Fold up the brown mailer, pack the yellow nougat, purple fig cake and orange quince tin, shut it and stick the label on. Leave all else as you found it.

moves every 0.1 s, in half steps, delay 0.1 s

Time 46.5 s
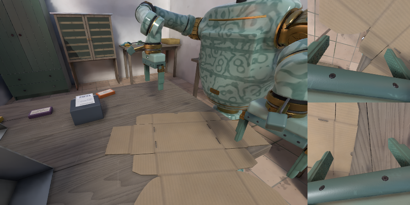C529 R501557386501600500454500589110e492486456 L567574306500600499454501589110e623474296

hold
B499498503
B495492509
R502498501 L502498501 B490484518
B486476528
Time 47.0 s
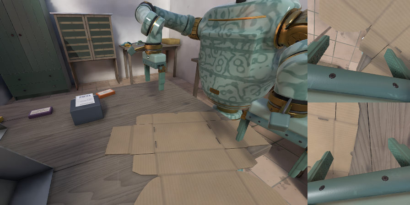C529 R502557386501600500451500587110e492486456 L571574308500600500451500587110e627474300

R502498504 B482468537
B479462544
B477457549
B475453553
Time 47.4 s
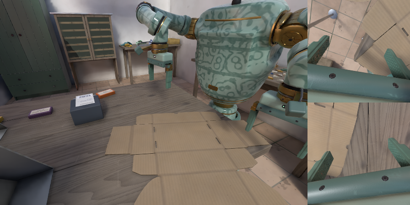C529 R509557390501600500441500581110e490486458 L587574322500600500441500580110e644474321

B474451555
B473450557
B473451556
B474453553
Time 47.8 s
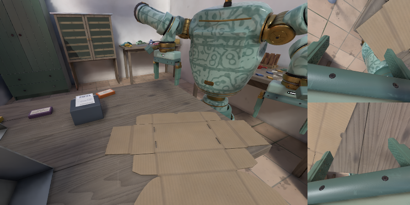C529 R516557396501600500430500571110e487486460 L603574340500600500430501571110e657474343

B477457549
B480462543
B483469536
B486476527
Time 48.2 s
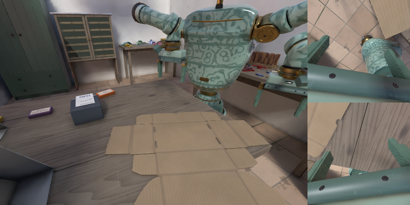C529 R522557403501600500420500560110e483486463 L616574361500600500420501560110e671474376

B490484518
B495492509
hold
hold
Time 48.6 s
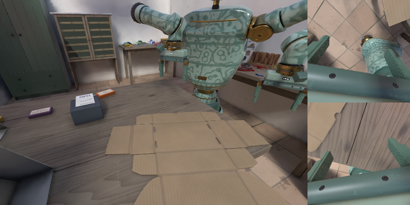C529 R523556405501600500418500557110e483486463 L619574366500600499418501557110e673474383

hold
hold
hold
R504500501
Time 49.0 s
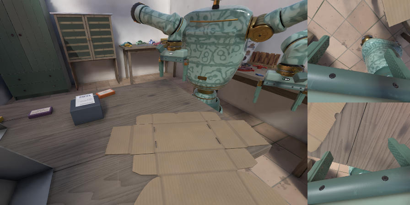C529 R523557405501600500418500557110e483486463 L619574366501600500418501557110e673474383

R510500503501502496500
R518500504500506490500e499500502
R526500503500508487500e500498500
R535498504501510483500e498498503
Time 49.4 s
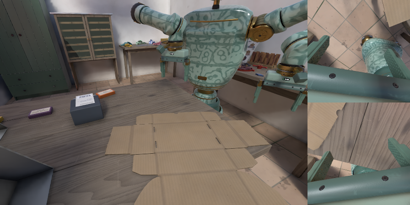C529 R527557406506600500420505560110e483486463 L619574366501600500418501557110e673474383

R543498506502512478500e498500503
R551494507501516476500e500494503
R558492507502520471500e496498505
R563488507504524465500e498498503
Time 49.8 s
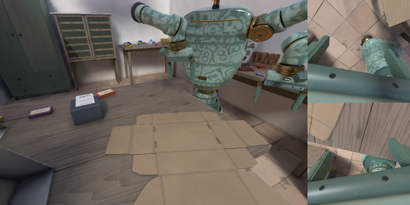C529 R537556407524597500430517569110e483486463 L619574366500600500418501557110e673474383

R569482506507530462500e495498506
R574472502508534458500e495498506
R576468501512538456500e496498505
R575462495514544453500e495498506
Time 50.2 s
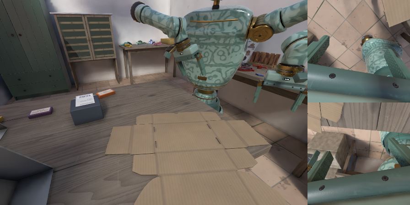C529 R551552407547588497451529582110e482485464 L619574366501600500418501557110e673474383

R573454488518550451500e495498506
R566448483522554449500e496500505
R558444474528558448500e494498508
R546442465532564446500e496500505
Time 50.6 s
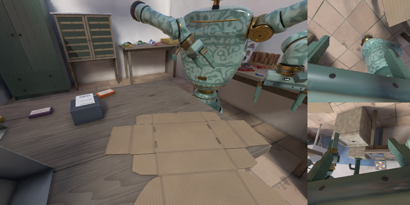C529 R567541403574565484502522598110e482484465 L619574366500600500418501557110e673474383

R532444456538570446500e494498508
R517450450540572445500e494498508
R498456445545576446500e493498509
R478466440550580445500e493498509
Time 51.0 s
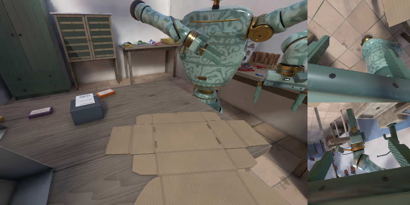C529 R571530393580543458553482583110e481483466 L619574366501600500418501557110e673474383

R460478438556586445500
R442488442560588443500
R427496448562592437500
R414504458565596434500
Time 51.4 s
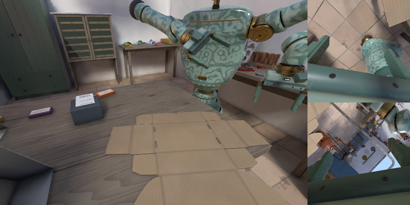C529 R559527380560537429568429521110e480483469 L619574366501600500418501557110e673474383

R404512470565600429500e488500516
R403514485564600425500e488502516
R406518503559600424500e488504516
R412522518554596428500e490500515
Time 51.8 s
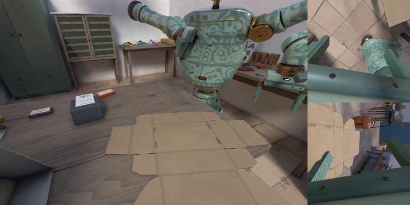C529 R539530376527551418509414450110e477483472 L619574366501600500418501557110e673474383

R420522531550594433500e489498517
R431522543547590437500e486506517
R441526553546588442500e488506516
R452522561543584448500e493502512
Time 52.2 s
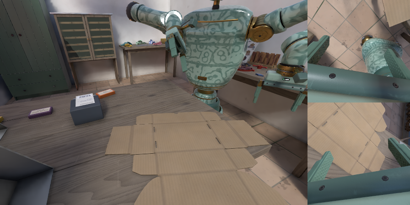C529 R524536385505571430435449443110e474484476 L619574366501600500418501557110e673474383

R461518569541582454500e490500515
R469516572539578460500e490500515
R476514573537572466500e493502512
R482508572535566472500e492502514
